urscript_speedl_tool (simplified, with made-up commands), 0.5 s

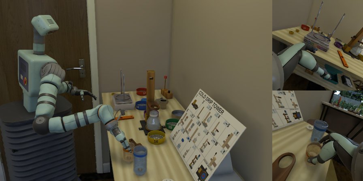R -35 689 1085, 45 88 13, 28 0 -96, 33, tips 13 7 105, 13 70 105, 6 37 61. L -322 694 1699, 59 39 -71, -74 -11 -67, 81, tips 13 10 103, 18 -89 104, 3 -90 105. Base. Camera 1570, 0 35 94, 100 0 0

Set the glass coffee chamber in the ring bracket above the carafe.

right: speedl(in_tool([0.029, -0.007, -0.037, 0.02, 0.00, -0.03]), a=5)
right: rq_move(199)
right: set_thumb([0.001, 0.011, -0.003])
right: set_index([0.001, -0.012, -0.003])
right: set_middle([0.000, 0.000, -0.010])
left: speedl(in_tool([0.000, 0.000, 0.000, 0.00, 0.00, 0.00]), a=5)
left: rq_move(0)
left: set_thumb([0.000, 0.000, 0.000])
left: set_index([0.000, 0.000, 0.000])
left: set_middle([0.000, 0.000, 0.000])
set_base([0.000, 0.000, 0.000])
